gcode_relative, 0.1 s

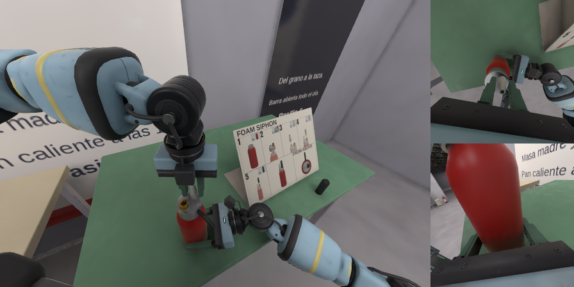R 368 129 55, -29 94 -19, 95 30 0, 76. L 386 111 234, 0 0 -100, 19 -98 0, 26. Base. Head 12 37. Camera 200 18 523, 78 17 -60, 21 -98 0

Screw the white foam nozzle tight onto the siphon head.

T1 G91 G1 X0.0 Y0.0 Z0.0 A0.0 B0.0 C0.0 S64.2
T2 G91 G1 X-0.3 Y0.1 Z0.0 A0.0 B0.0 C1.1 S9.3
